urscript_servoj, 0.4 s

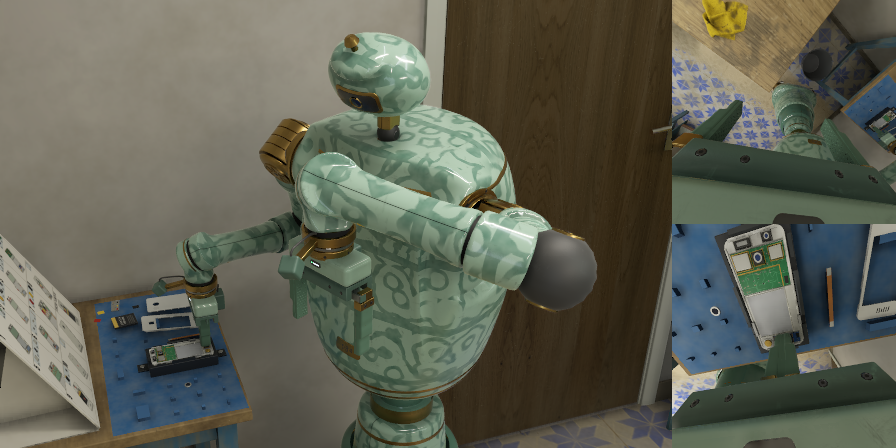R joints -32 21 23 131 72 -121 66, 191 -389 42, 0 -1 -100, -44 -90 1, 0. L joints 125 47 -91 119 -104 121 -148, 366 186 435, 0 0 -100, 0 -100 0, 110. Torso joints 356. Base. Camera 1017 880 1074, -62 -64 -45, -72 69 -1
servoj([-0.5536, 0.3700, 0.3957, 2.2906, 1.2497, -2.1181, 1.1482]) # right
rq_move(255) # right
servoj([2.1880, 0.8155, -1.5912, 2.0683, -1.8109, 2.1122, -2.5813]) # left
rq_move(0) # left
set_torso([0.356])
set_base([0.000, 0.000, 0.0000])

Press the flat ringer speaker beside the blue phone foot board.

servoj([-0.5538, 0.3774, 0.3948, 2.2876, 1.2672, -2.1227, 1.1598]) # right
servoj([2.1914, 0.8128, -1.5903, 2.0651, -1.8097, 2.1154, -2.5828]) # left
set_base([0.000, 0.000, 0.0003])
